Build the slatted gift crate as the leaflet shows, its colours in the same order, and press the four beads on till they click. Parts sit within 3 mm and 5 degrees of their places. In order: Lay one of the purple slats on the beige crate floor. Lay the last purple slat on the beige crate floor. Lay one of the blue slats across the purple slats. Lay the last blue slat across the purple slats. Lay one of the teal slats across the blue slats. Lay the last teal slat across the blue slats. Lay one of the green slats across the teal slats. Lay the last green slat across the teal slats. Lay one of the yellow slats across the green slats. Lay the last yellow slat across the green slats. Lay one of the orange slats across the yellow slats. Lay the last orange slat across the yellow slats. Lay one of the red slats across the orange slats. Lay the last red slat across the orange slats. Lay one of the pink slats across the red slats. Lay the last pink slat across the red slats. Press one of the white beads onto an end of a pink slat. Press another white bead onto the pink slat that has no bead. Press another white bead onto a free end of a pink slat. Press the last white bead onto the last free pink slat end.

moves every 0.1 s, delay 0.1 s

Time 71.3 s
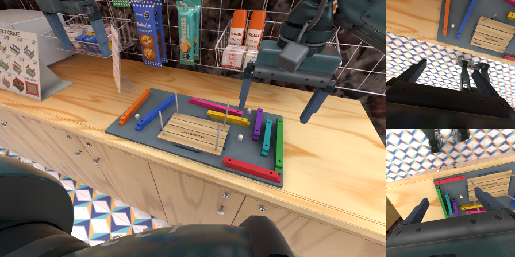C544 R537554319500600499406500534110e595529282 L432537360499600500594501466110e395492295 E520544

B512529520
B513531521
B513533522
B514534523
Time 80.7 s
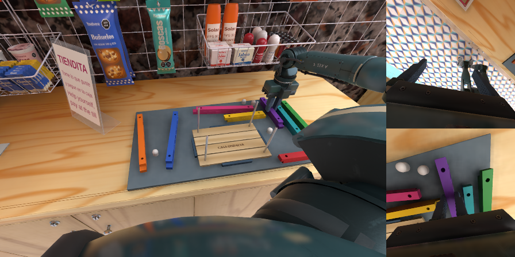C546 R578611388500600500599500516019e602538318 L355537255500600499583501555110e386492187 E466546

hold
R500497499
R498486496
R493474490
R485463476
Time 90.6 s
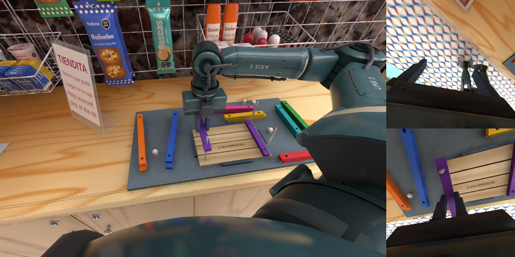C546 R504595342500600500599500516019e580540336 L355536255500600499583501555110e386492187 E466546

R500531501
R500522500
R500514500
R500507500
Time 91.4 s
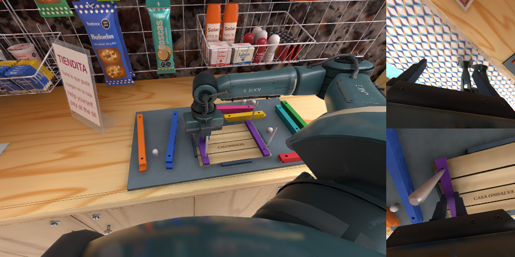C546 R505611342500600500599500517019e579545336 L355536255500600499583501555110e386492187 E466546

hold
hold
R500498500500500500506
R499489500
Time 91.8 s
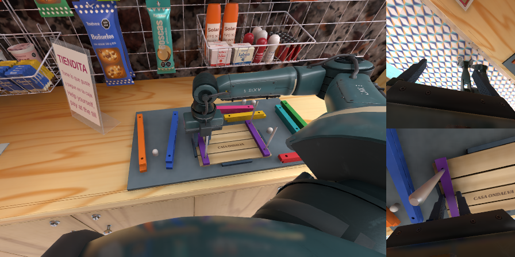C546 R505611342500600500599500517028e579545336 L355536255500600499583501555110e386492187 E466546

R498477501
R491460506500502500500
R484447512500504500500e485483509
R475447518500505500500e473480514
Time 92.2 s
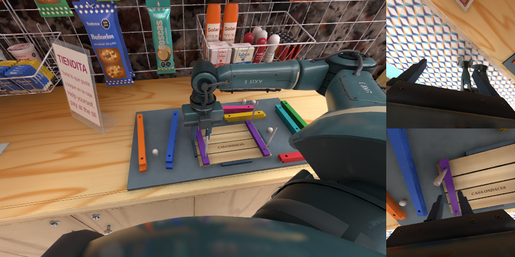C546 R503601343500600500599500515034e578543337 L355536255500600499583501555110e386492187 E466546

R468458522500506500500
R462484526500507500500
R459506528500508500500
R467517523500507500500
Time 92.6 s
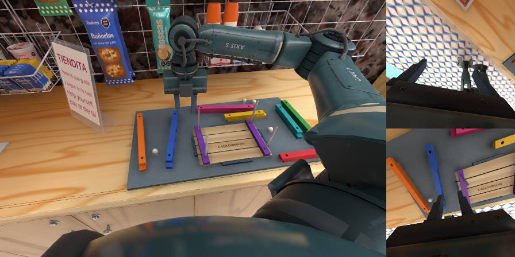C546 R490583353500600500600500507034e564536343 L356536255500600499583501555110e386492188 E466546

R478516516500505500500
R489510508
hold
hold
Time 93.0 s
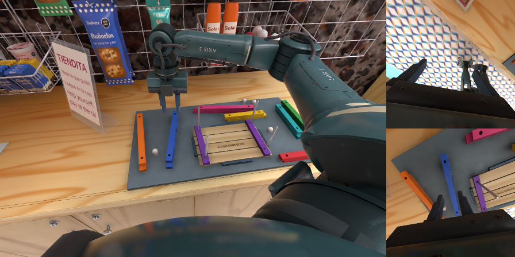C546 R479589360500600499600500499034e553538345 L355536255500600499583501555110e386492188 E466546

hold
R500500500
R500502500
R500514500
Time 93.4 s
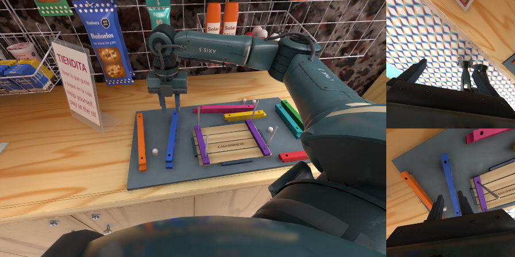C546 R479589360500600500600500499034e553538345 L355536255500600499583501555110e386492188 E466546

R500528500
R500541501500501500500
R500546501
R500534500
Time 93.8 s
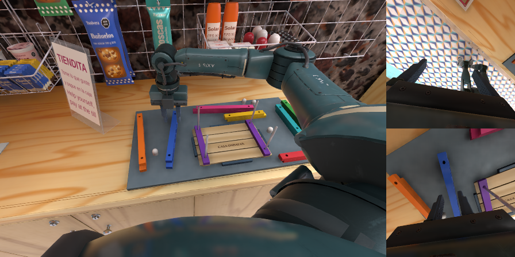C546 R479603360500600499600500498034e553543345 L355536255500600499583501555110e386492188 E466546

R500517500501500500466
R500506500
hold
hold
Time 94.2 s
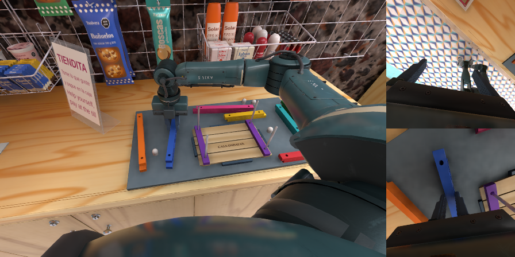C546 R479610360500600500600500498020e553547344 L355536255500600499583501555110e386492188 E466546

hold
hold
R500497500
R503483500500502500500
R507465500500505500500
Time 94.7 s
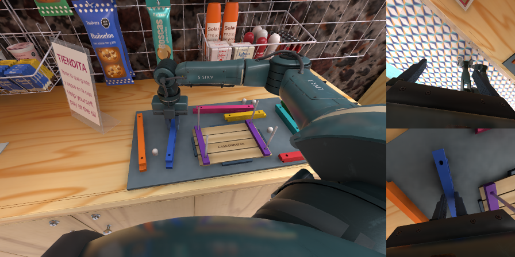C546 R479609360500600500600500498019e553547344 L355536255500600499583501555110e386492188 E466546

R516451500499512500500
R525445501499518500500e523475497
R529445501500521500500
R532449501500524500500
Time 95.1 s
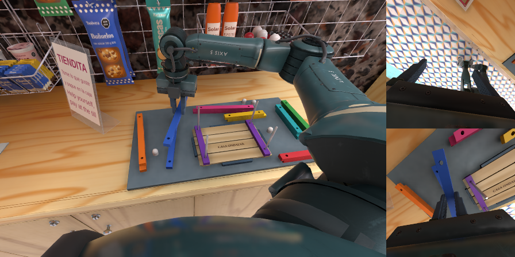C546 R487588360500600500597500478019e560539344 L355536255500600499583501555110e386492188 E466546

R539467501499529500500
R545486502499533500500
R550498502499537500500
R550503502499538500500
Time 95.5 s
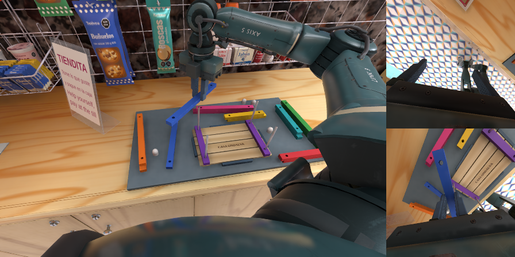C546 R505576361499600500578501437019e573534339 L355536255500600499583501555110e386492187 E466546

R550504502499538500500
R549504502500536500500
R543504501500531500500
R533503501499525499500
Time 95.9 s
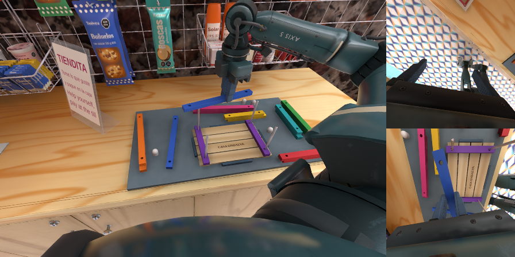C546 R526577362499600500533501406019e591535329 L355536255500600499583501555110e386492188 E466546

R518501501499514499500
hold
hold
hold
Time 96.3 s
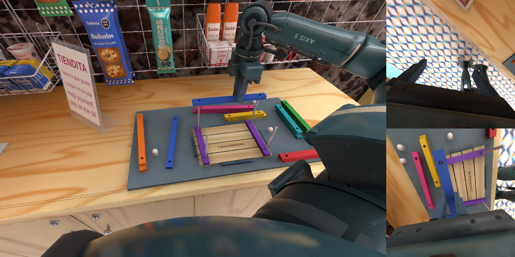C546 R533578362500600500516500401019e596536324 L355536255500600499583501555110e386492188 E466546

R500503500
R501505501
R501506501
R500507501
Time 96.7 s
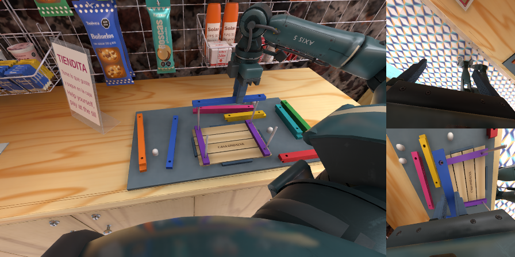C546 R533579362500600500516500401019e596536324 L355536255500600499583501555110e386492188 E466546

R500508500
R500511500
R500519500
R500528500
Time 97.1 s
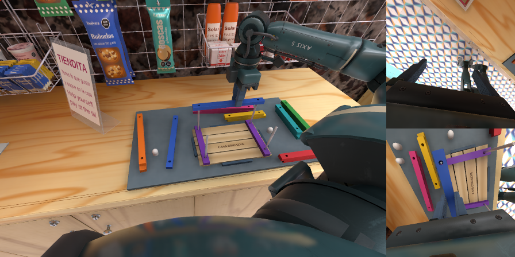C546 R533584362500600500516500401019e597536323 L355536255500600499583501555110e386492188 E466546

R500535501
R500538501
R500534500
R499528500
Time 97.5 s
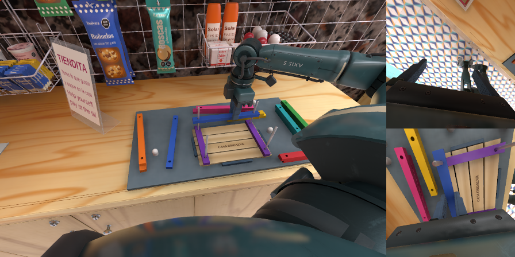C546 R533599362500600499516499401019e597539323 L355536255500600499583501555110e386492187 E466546

R500519500
R500512500
R500506500
hold
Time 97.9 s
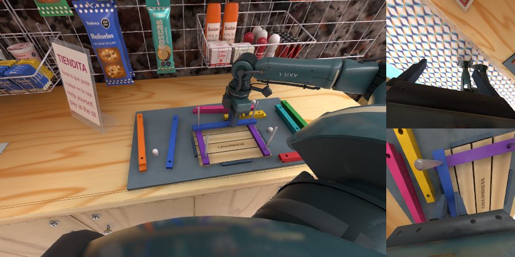C546 R533607362500600500516500401019e596540323 L355536255500600499583501555110e386492188 E466546

hold
R500500500500500501515
R500500500500500501509
hold
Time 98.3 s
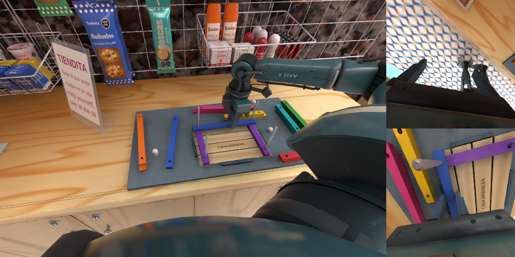C546 R533607362500600500516500401027e596540323 L355536255500600499583501555110e386492188 E466546

hold
R500499500500500500506
R500493500
R499483500
R493471500500495500500e498493504
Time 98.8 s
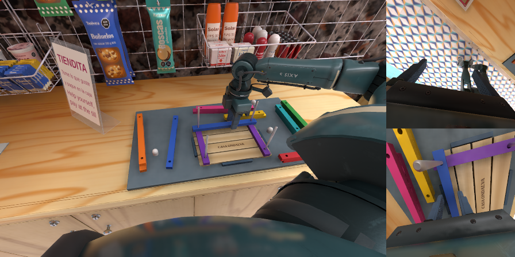C546 R533606362500600500516500401034e597540323 L355536255500600499583501555110e386492187 E466546

R484462499500488500500
R472460498500480500500
R463465497500473499500
R458469498500469499500
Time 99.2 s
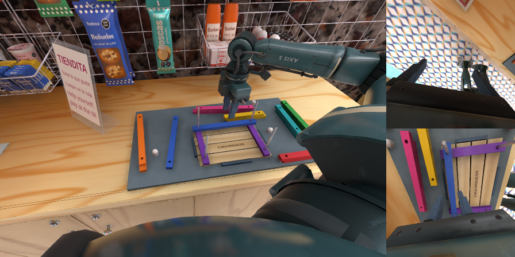C546 R526591362499600500533500406034e593538327 L355536255500600499583501555110e386492188 E466546

R456472498500467500500
R455478498500466500500e463491521
R454485498500466500500
R454497498501466500500
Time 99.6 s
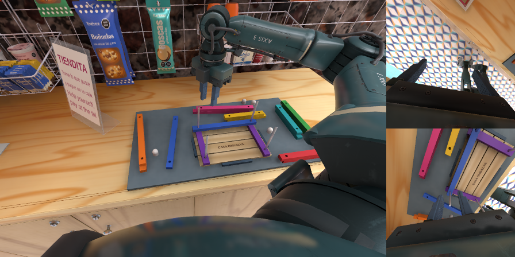C546 R507579361500600500574500433034e578535337 L355536255500600499583501555110e386492187 E466546

R455509498500467500500
R459522498500470500500
R464533498500473500500
R473532499501479501500
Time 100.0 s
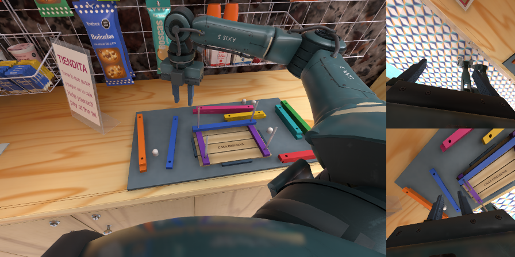C546 R488582360500600499597499475034e561536343 L355536255500600499583501555110e386492187 E466546

R482524500501486501500
R491513500500493501500
R497505500500498500500
hold
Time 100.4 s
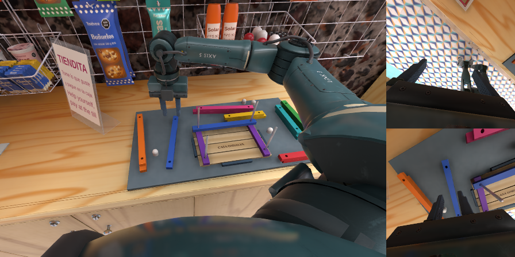C546 R479593360500600500600500498034e553540345 L355536255500600499583501555110e386492187 E466546

hold
R501514497
R501529494
R501542493
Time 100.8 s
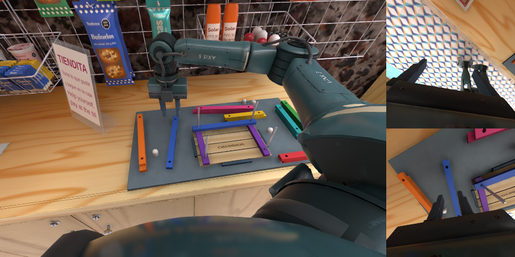C546 R479595359500600500600500499034e553541345 L355536255500600499583501555110e386492188 E466546

R500545493
R500534494
R500517498500500500466
R500506500
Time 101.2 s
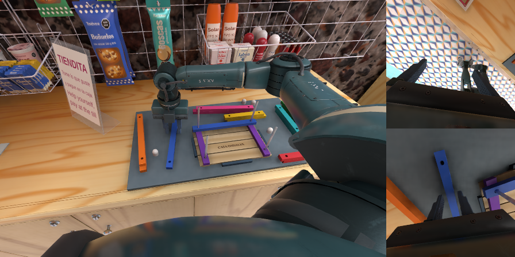C546 R479612356500600500600500498034e553548344 L355536255500600499583501555110e386492187 E466546

hold
hold
hold
hold
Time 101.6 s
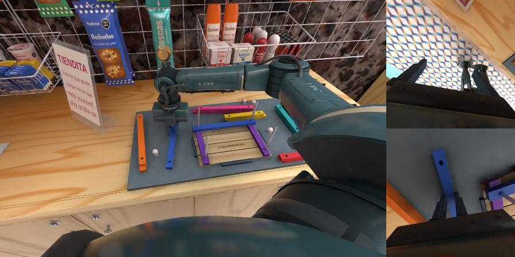C546 R479614356500600500600500498019e553549344 L355536255500600499583501555110e386492187 E466546

R501498499
R503490498500497500500e504491501
R506479497500494501500
R510462494500489500500
R514447492500485500500
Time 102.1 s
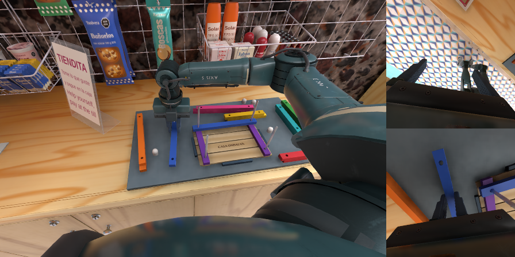C546 R481607355500600500600500505019e555545344 L356536255500600499583501555110e386492188 E466546

R516440491500483500500
R518440490500481499500
R520448488500478499500
R523461486500475499500
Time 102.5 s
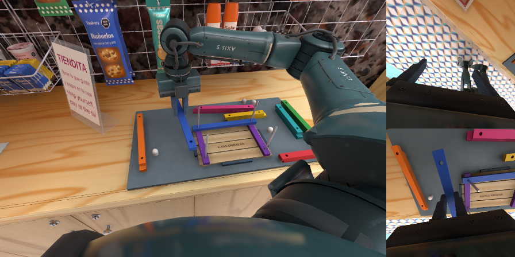C546 R488582351499600501595500532019e562536343 L355536255500600499583501555110e386492188 E466546

R529480484500469499500
R533494482500465499500
R534503480500463499500
R534505481500463499500
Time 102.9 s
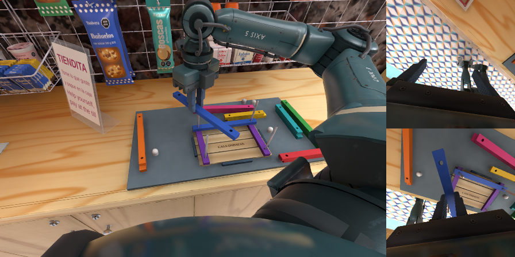C546 R501574344500600501570500572019e573533339 L355536255500600499583501555110e386492188 E466546

R534505481500462499500e534500480
R534505480499462499500
R534505480500463499500
R532505482500465499500
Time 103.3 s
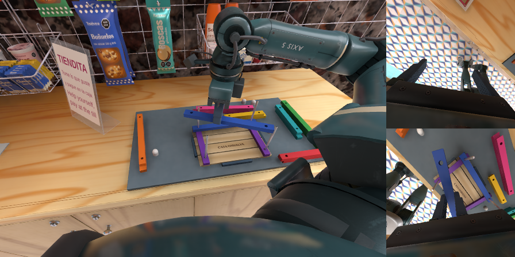C546 R516577335500600500520500598019e588535330 L355536255500600499583501555110e386492188 E466546

R524504487500473499500
R515502491499483500500
R507501496499491500500
R503500499
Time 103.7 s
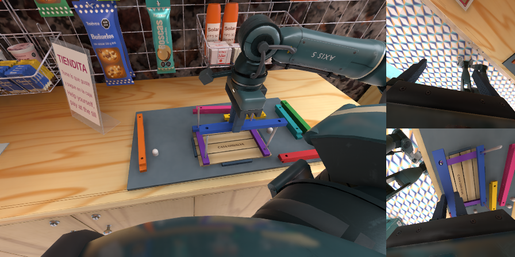C546 R525578330499600500485500599019e599535321 L355536255500600499583501555110e386492187 E466546

hold
R500500500
hold
R499503500
R499505499
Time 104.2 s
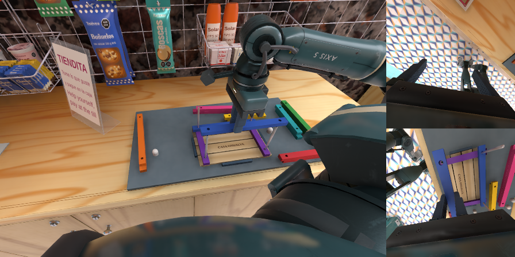C546 R525578330499600500484500599019e600535320 L355536255500600499583501555110e386492187 E466546

R499505499
R500505500
R500507500
R500511500
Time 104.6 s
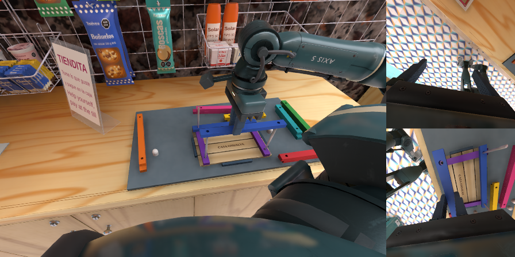C546 R525580330500600500484500599019e600536320 L355536255500600499583501555110e386492187 E466546

R500520500
R500528500
R500535500
R500538501
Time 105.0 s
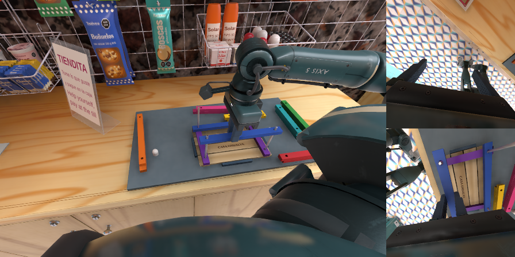C546 R525589330500600499484501599019e600537320 L355536255500600499583501555110e386492187 E466546

R500534501501500500500
R500527500
R500519500
R500512500
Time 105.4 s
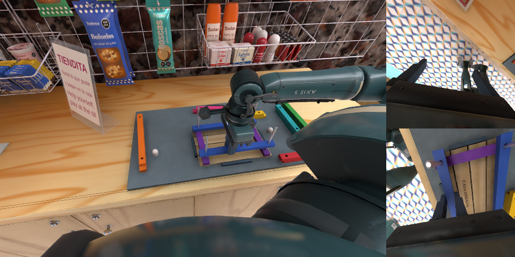C546 R525603330500600500484500599019e600539320 L355536255500600499583501555110e386492187 E466546

R500506500
hold
hold
R500500500500500500515
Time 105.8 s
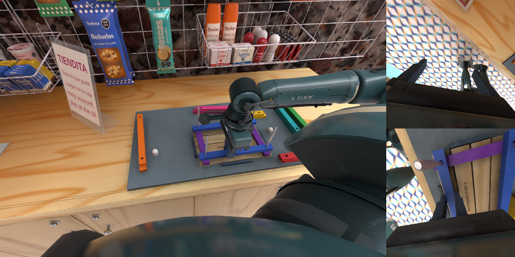C546 R525607330500600500484500599019e600540320 L355536255500600499583501555110e386492187 E466546

R500500500500500500509
hold
hold
R500498500500500500506
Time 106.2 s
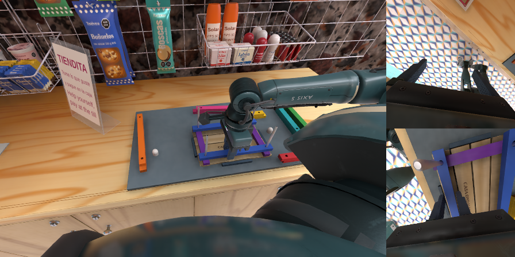C546 R525607330500600500484500599028e600540320 L355536255500600499583501555110e386492187 E466546

R500490500
R502481501500502500500
R511473507500508500500
R522470515500515500500
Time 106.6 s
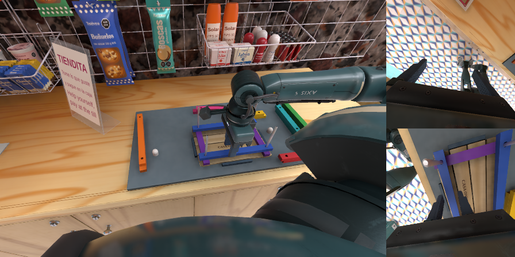C546 R526601330500600500487500599034e600539320 L355536255500600499583501555110e386492187 E466546

R535478524499525500500
R546489530499532500500
R551495534500535500500e520496469
R552496535500537500500e516499473
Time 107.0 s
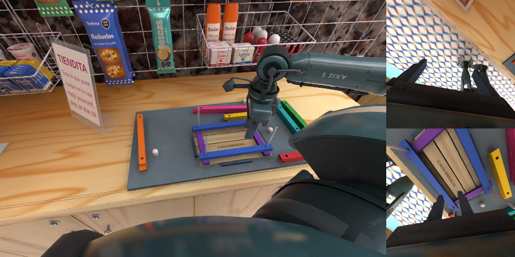C546 R543593341500600500526500597034e609535308 L355536255500600499583501555110e386492187 E466546

R552496535500537500500e510500480
R553496535500537500500
R552496535500536500500
R551496535500536499500
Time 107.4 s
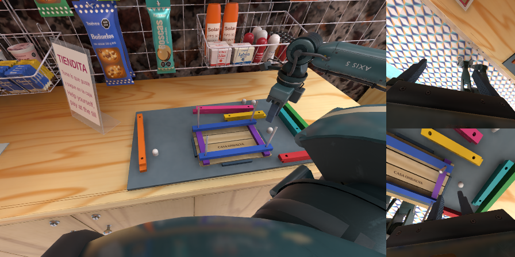C546 R565591357499600500573501568034e613535299 L355536255500600499583501555110e386492187 E466546

R550497534500536499500
R546497532500533499500
R535497525501525500500
R523499516501516500500
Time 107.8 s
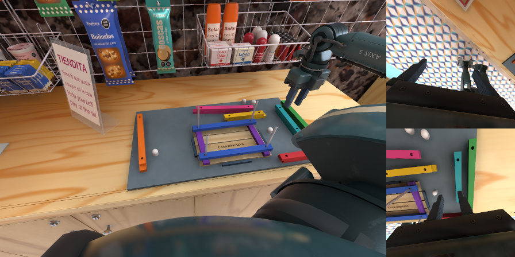C546 R586590371499600499597501523034e613534300 L355536255500600499583501555110e386492187 E466546

R511500508500508499500
hold
hold
hold
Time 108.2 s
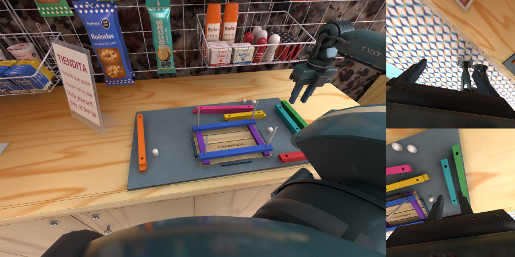C546 R590590374500600499599500513034e612534302 L355536255500600499583501555110e386492187 E466546

R499513500e501504501
R499528501
R499541502501499500500
R500547501
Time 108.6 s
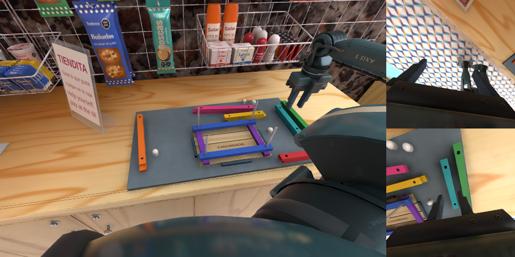C546 R590598374500600500599500513034e612535302 L355536255500600499583501555110e386492187 E466546

R500534500
R500517500500500500466
R500506500
hold
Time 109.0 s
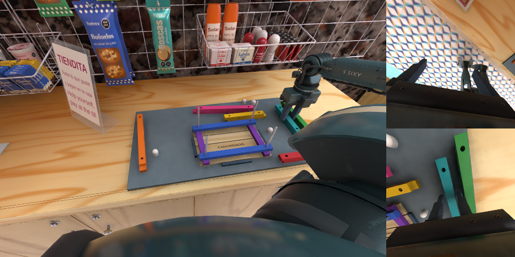C546 R590610374500600500599500514026e611535304 L355536255500600499583501555110e386492187 E466546

hold
hold
hold
R499498500
R497488498
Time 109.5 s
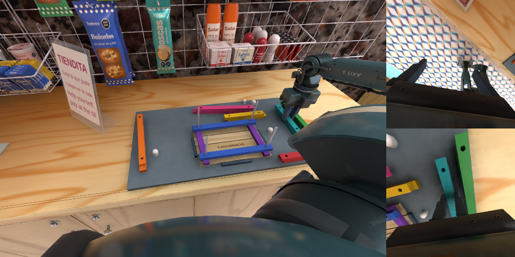C546 R590610374500600500599500514019e611535304 L355536255500600499583501555110e386492187 E466546

R492475494
R478464485
R465457477500499500500
R458456472e504502492
